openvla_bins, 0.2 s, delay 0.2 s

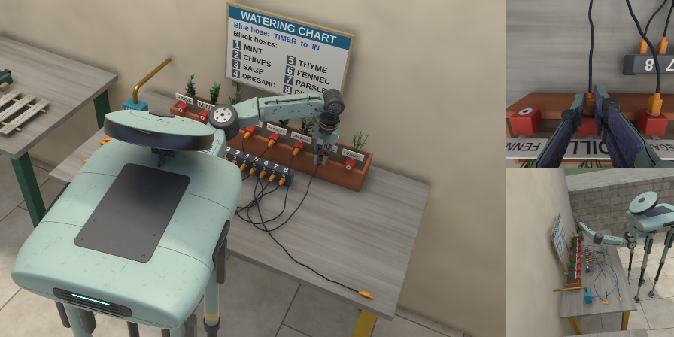R 246 -36 1820, -7 73 68, -91 -32 26, 13. Base. Camera 1320, 6 -74 -67

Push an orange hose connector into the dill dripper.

128 128 128 128 128 128 56 128 128 128
